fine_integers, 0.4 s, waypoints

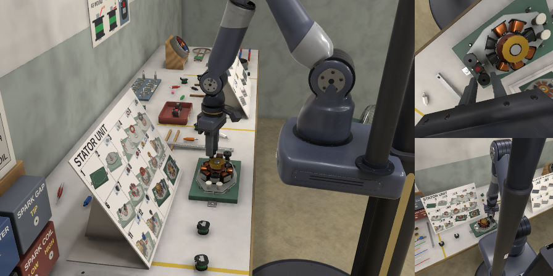R 376 -15 866, 0 0 -100, 18 98 0, 31. Base. Camera 148 1086 1483, 19 -87 -46, -97 -22 2
37633,-1455,86565,-2827,-31276,-21,3093,0,0,0

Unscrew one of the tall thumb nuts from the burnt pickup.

37639,-1372,86631,-17067,-26357,-13,3093,-13,1,0
